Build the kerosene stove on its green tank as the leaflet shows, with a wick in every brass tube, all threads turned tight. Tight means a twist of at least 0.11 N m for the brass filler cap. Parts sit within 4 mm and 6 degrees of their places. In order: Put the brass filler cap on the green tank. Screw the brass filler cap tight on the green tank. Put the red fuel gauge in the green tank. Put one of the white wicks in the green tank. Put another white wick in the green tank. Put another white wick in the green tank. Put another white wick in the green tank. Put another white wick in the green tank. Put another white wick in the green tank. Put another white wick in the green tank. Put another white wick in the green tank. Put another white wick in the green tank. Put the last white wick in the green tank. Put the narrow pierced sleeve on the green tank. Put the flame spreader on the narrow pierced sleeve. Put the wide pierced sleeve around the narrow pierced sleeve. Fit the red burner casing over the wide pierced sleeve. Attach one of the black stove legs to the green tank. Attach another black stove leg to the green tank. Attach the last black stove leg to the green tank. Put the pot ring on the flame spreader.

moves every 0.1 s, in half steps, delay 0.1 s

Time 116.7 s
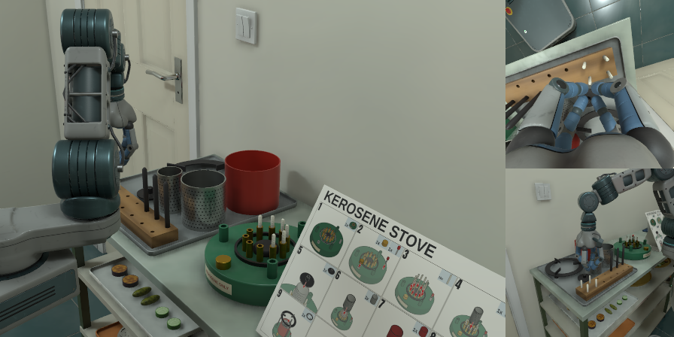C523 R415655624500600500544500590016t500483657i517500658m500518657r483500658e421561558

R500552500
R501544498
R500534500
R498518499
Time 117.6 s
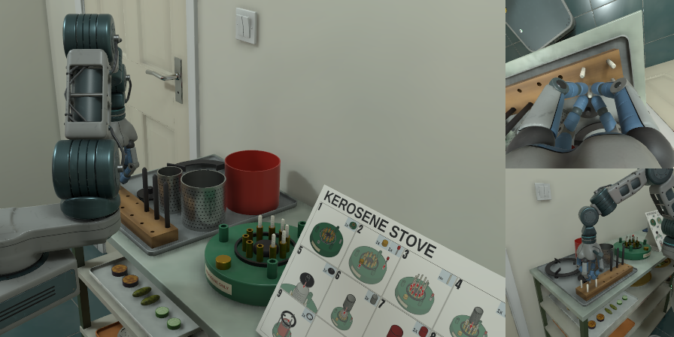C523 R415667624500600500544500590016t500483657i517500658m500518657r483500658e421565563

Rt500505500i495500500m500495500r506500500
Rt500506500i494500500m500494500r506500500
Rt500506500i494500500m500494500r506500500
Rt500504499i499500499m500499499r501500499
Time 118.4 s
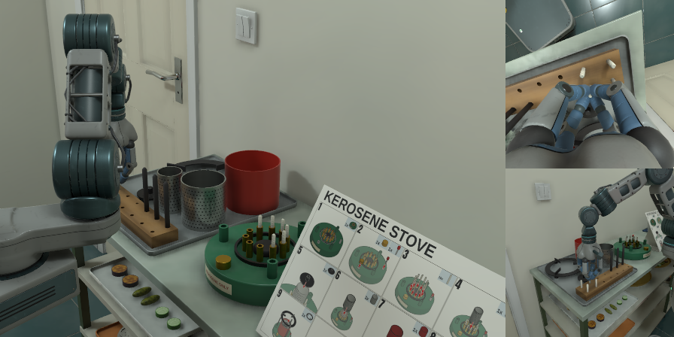C523 R415667624500600500544500590004t500490658i512500658m500512658r489500658e421565562

Rm500484491
hold
hold
R500474500
R503444499
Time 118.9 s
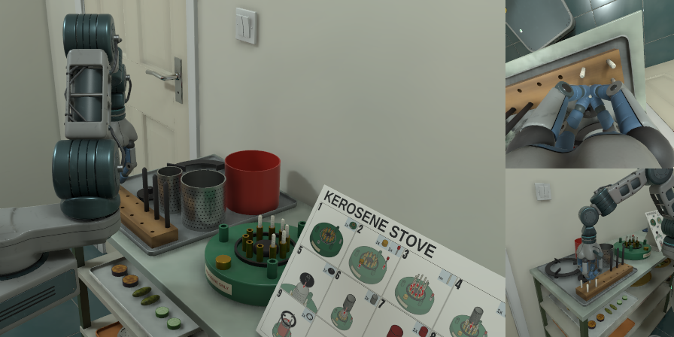C523 R415666624500600500544500590003t500490657i511500658m500512658r490500658e421565562

R506416494
R515404488
R533406471498502499500
R552420453498504499500
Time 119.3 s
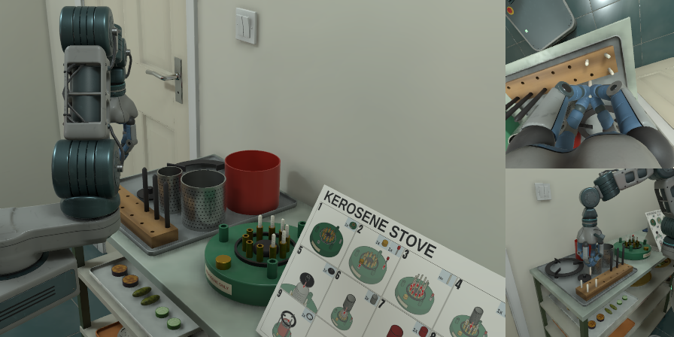C523 R419646621500600500545500589003t500490657i511500658m500512658r490500658e422558552

R571444439498508499500
R582470429497508501500
R585488424499508502500
R585496424500508500500
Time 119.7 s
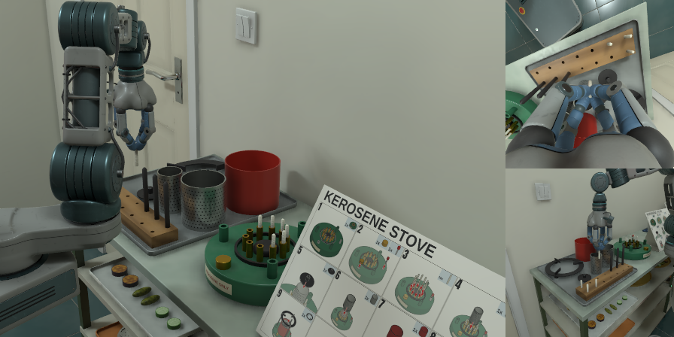C523 R433638609500600500549500587003t500490657i511500658m500512658r490500658e426555541

R585498424498508499500
R585498424498508499500e520500444
R587498426500508500500
R587496423500508500500
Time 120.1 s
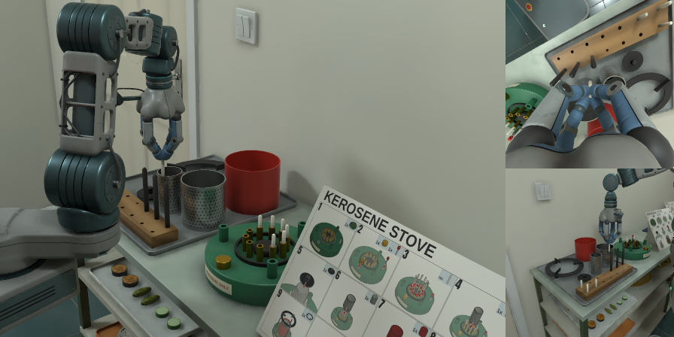C523 R451638593500600500554500584003t500490657i511500658m500512658r490500658e431554528

R584498426498508499500
R584498426498508499500
R586498423498508499500
R587498423500508500500
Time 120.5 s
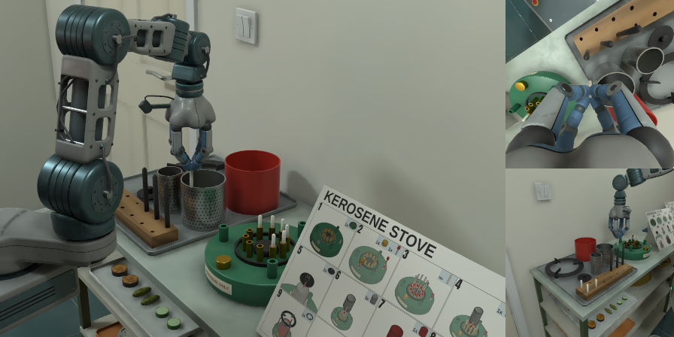C523 R470637577500600500559500581003t500490657i511500658m500512658r490500658e433554518

R584498426500508500500
R584498423498508499500
R580496418498508499500
R573496414499508497500
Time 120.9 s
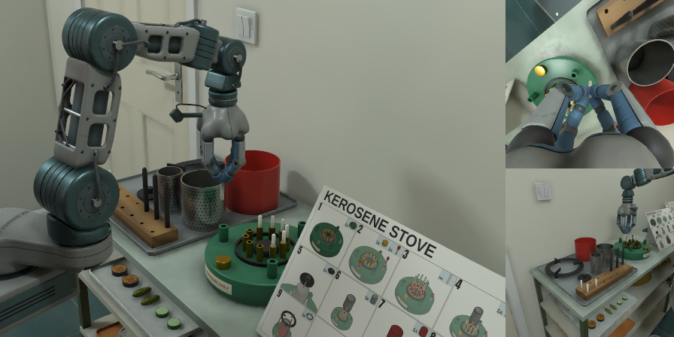C523 R488636560499600500563501577003t500490657i511500658m500512658r490500658e437554512

R565494409501508498500
R558494404500508500500e514506461
R550500406498508499500e514508461
R542510415498508499500e511506469
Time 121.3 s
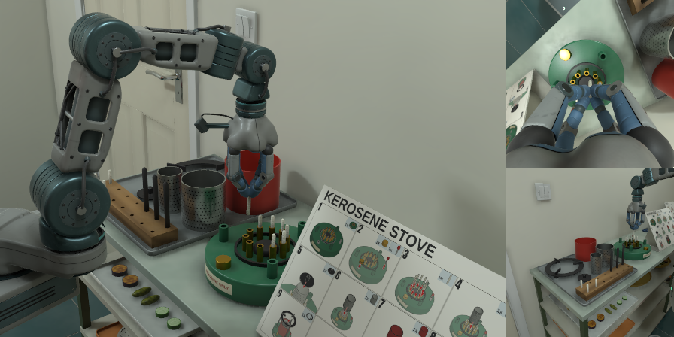C523 R502636540499600500568500574003t500490657i511500658m500512658r490500658e441555505

R523528446
R511540479
R503530495
R500510500
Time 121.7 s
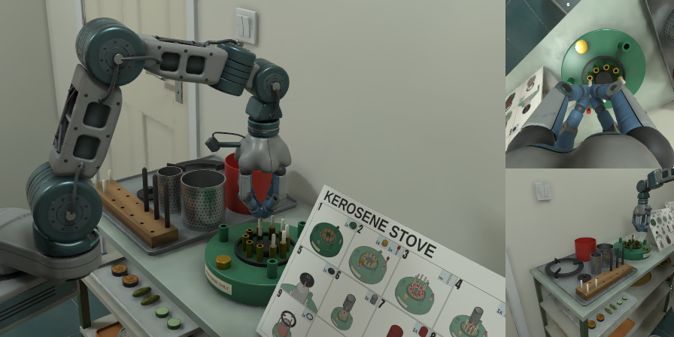C523 R506642530499600500570501572003t500490657i511500658m500512658r490500658e444556501

hold
hold
Rt500509495i484501491m501484491r516501490
Ri484501491m501484491r516501490
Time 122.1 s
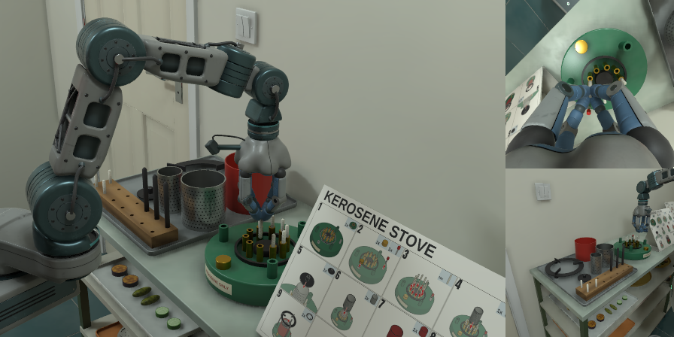C523 R506642530500600500570500572003t500490657i511500658m500512658r490500658e444557501

Ri484501491m501484491r516501490
Ri484501491m501484491r516501490
Rt500508495i484501491m501484491r516501490
Ri484501491m501484491r516501490
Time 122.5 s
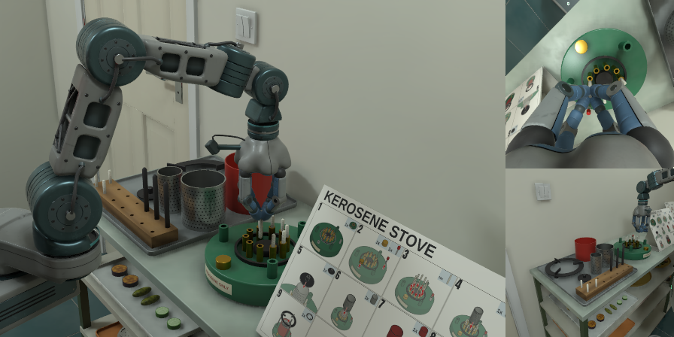C523 R506642530500600500570500572003t500490657i511500658m500512658r490500658e444557501

Ri484501491m501484491r516501491
Ri484501491m501484491r516501491
Ri484501491m501484491r516501491
R498508499503500499500i484501491m501484491r516501491
R498524499506500499500i484502491m501484491r516502491
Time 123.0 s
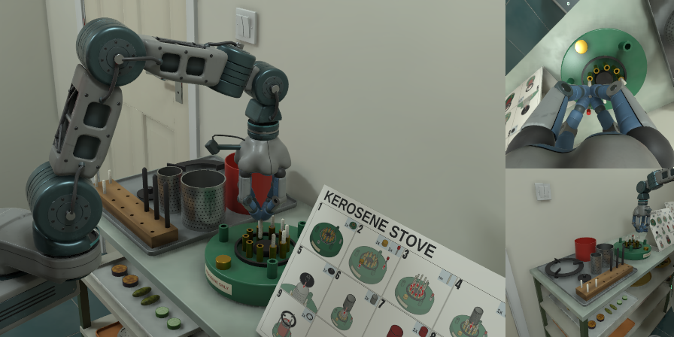C523 R506642530500600500570500572003t500490657i511500658m500512658r490500658e444557501

R498536496i484502491m501484491r516502491
R498542499i484502491m501484491r516502491
R500542500t500508496i484502491m501484491r516502491
R500542500i484502491m501484491r516502491
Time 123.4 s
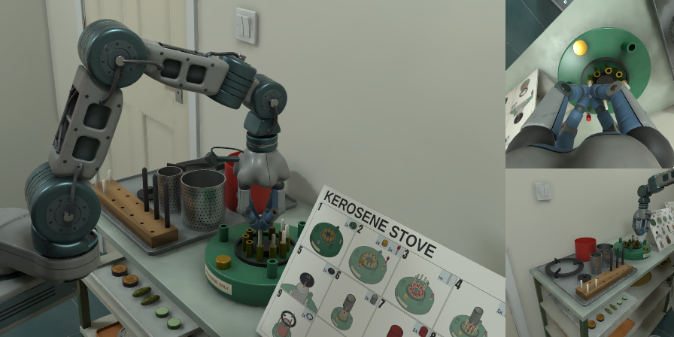C523 R506649530500600502570498572003t500490657i511500658m500512658r490500658e445557501

R500532500i484502491m501484491r516502491
R500516500i484502491m501484491r516502491
Ri484502491m501484491r516502491
Ri484502491m501484491r516502491
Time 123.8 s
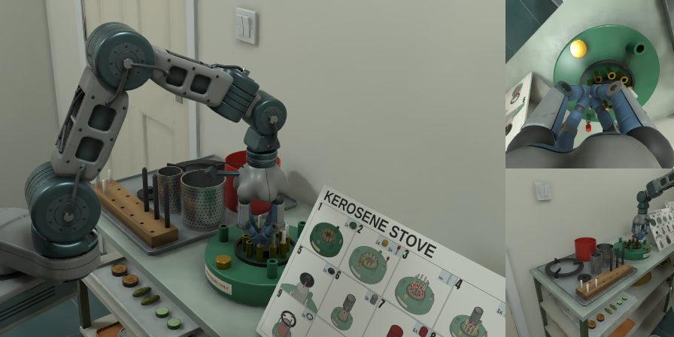C523 R506655530500600502570498572003t500490657i511500658m500512658r490500658e447558502

Ri484502491m501484491r516502491
Rt500504498i492501496m501492496r508501496
Rt500499500i501500500m500500499r501500500
Rt500498500i502500500m500502500r498500500
Rt500496500i504500500m500504500r496500500
Rt500494500i505500499m500505500r493500499
hold
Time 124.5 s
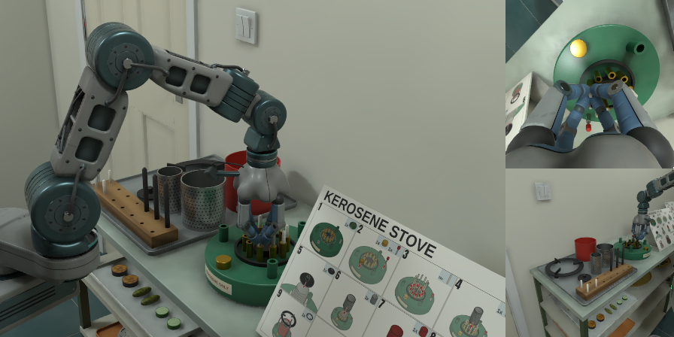C523 R506655530500600502570498572008t500487657i514500658m500514658r487500658e447558502

Rm500502500r497500500
Ri501500500r499500500
hold
hold
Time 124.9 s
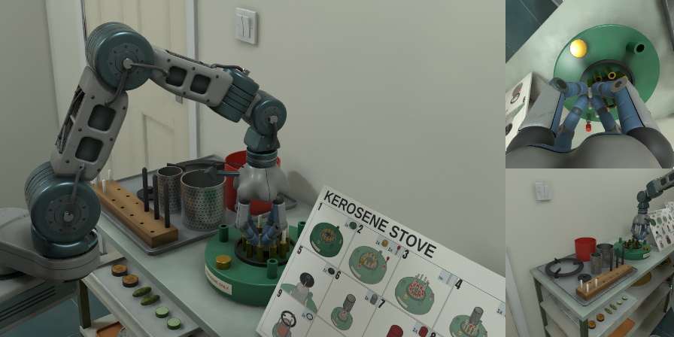C523 R506655530500600502570498572016t500482657i518500657m500518658r482500658e447558502

hold
hold
R500474500
R495450504
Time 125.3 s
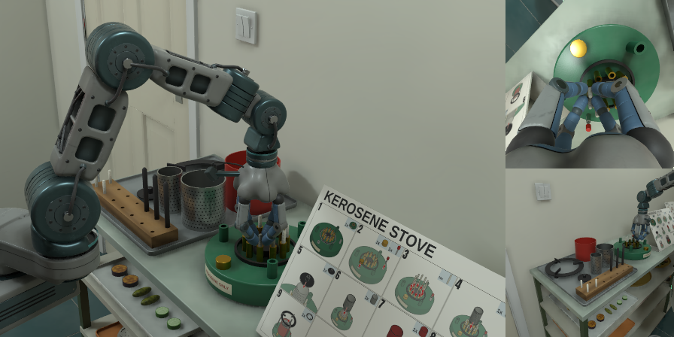C523 R506655530500600502570498572016t500482657i518500657m500518658r482500658e447558502

R478436519
R458436539
R438456558
R425482568
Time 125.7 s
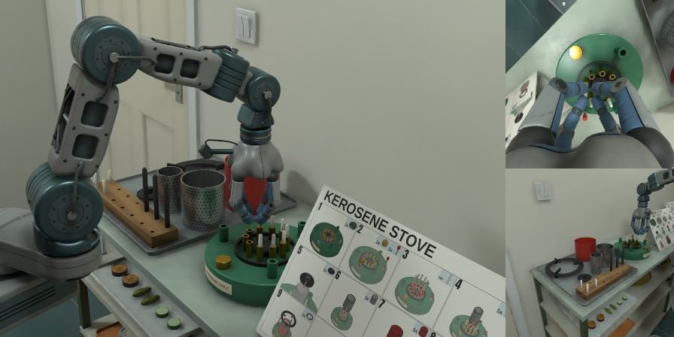C523 R502643534501600502570498572017t500482657i518500657m500518658r482500658e440555501

R420496572
R418498573
R418498573
R418498573499500502500
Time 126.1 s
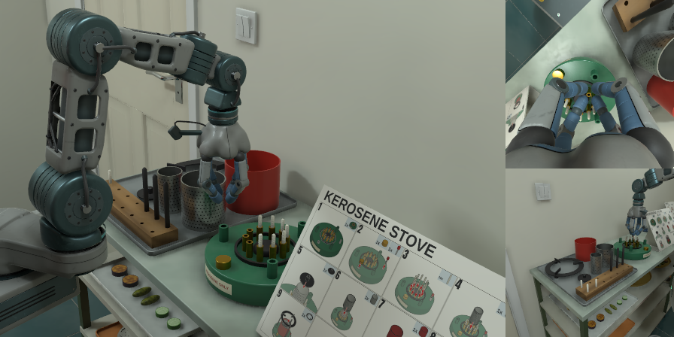C523 R483641551501600502570498572017t500482657i518500657m500518658r482500658e431553504

R420496572
R420496572
R420498572
R420498574
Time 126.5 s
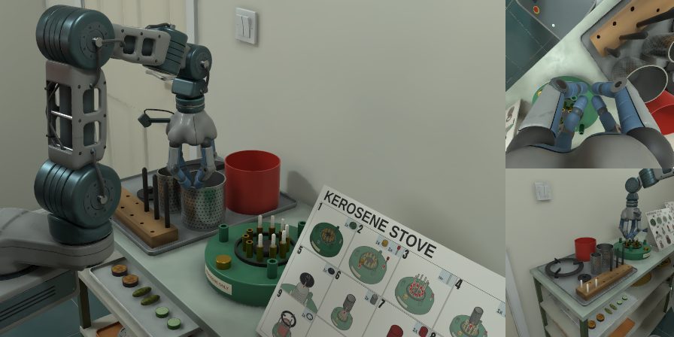C523 R468640564501600501570499571017t500482657i518500657m500518658r482500658e429552507

R420498574e504502534
R420498572
R419496569
R418496573
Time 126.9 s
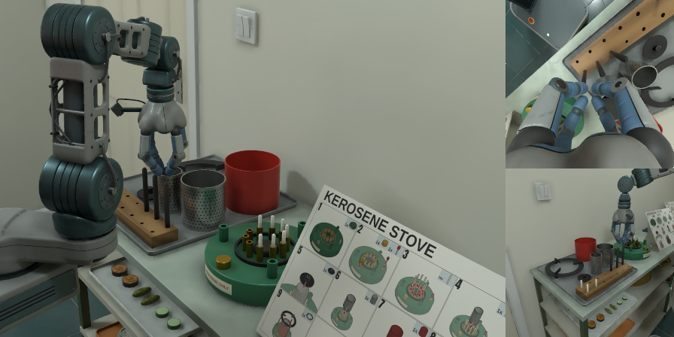C523 R450639580501600501570499571017t500482657i518500657m500518658r482500658e429552514

R420498574499500502500
R421498573
R420498574
R418498573
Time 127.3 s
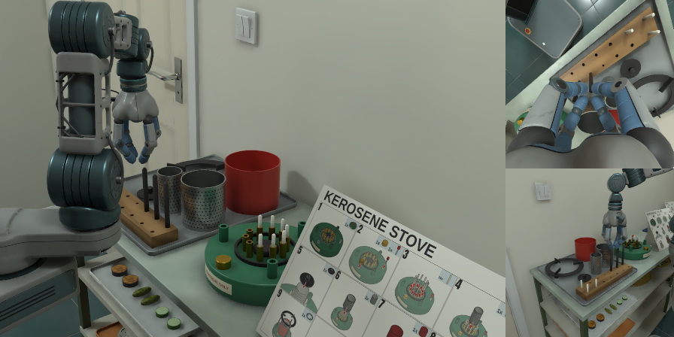C523 R433639596500600500570500571017t500482657i518500657m500518658r482500658e427553527

R420500572
R422508571
R432532560
R447556549
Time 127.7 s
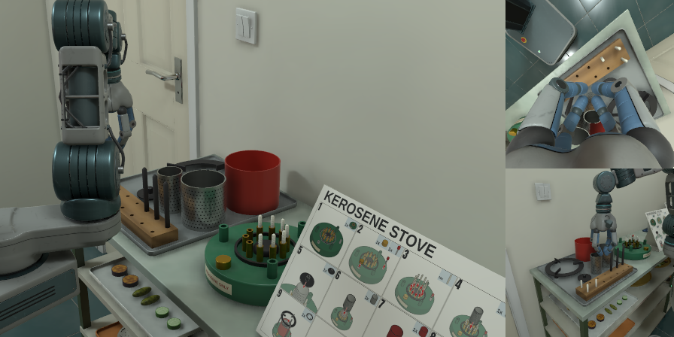C523 R416639611500600500570500571017t500482657i518500657m500518658r482500658e422555542

R469564530
R487558513e495520526
R497536501
hold
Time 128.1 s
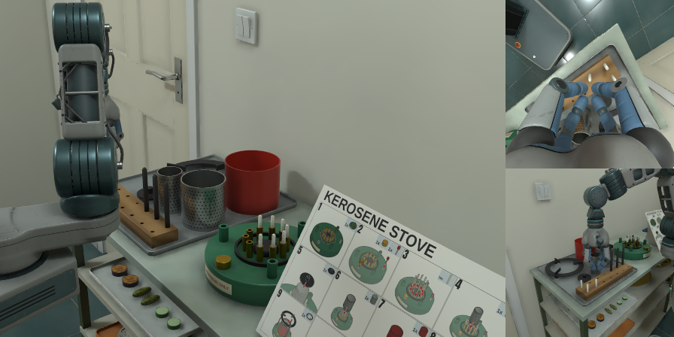C523 R407653618500600500570500571017t500482657i518500657m500518658r482500658e419559553

hold
hold
hold
hold
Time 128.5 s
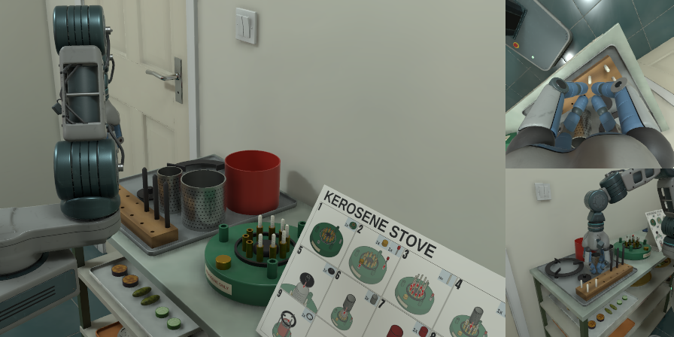C523 R407653618500600500570500571017t500482657i518500657m500518658r482500658e419559553

hold
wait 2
R500518500
R500536500
R501548503
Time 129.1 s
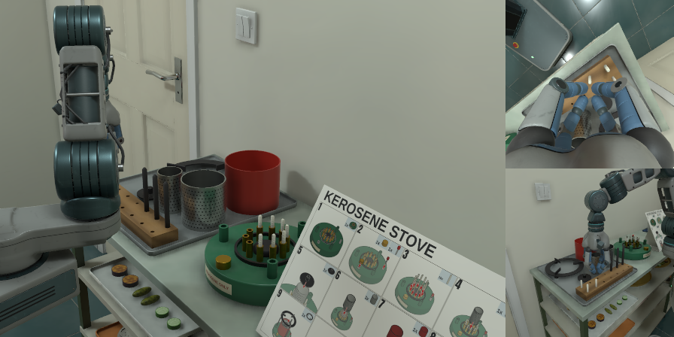C523 R407656618500600500570500571017t500482657i518500657m500518658r482500657e419560554

R500550500
R500544500
R500534500500500500500
R500518500
